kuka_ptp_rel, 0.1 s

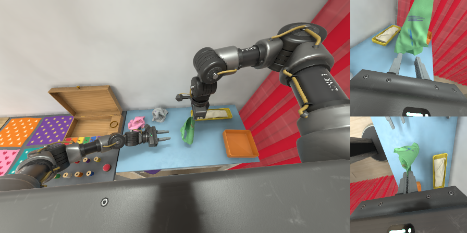R joints 94 21 -100 120 -81 0 99, 429 -133 341, 0 0 -100, 100 0 0, 2. L joints 36 36 -85 94 -8 12 36, 419 14 170, 16 -94 -31, -99 -16 0, 34. Torso joints 916. Base. Head -5 57. Camera 120 -6 839, 54 -5 -84, -9 -100 0

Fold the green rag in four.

R: GRIP(0.4)
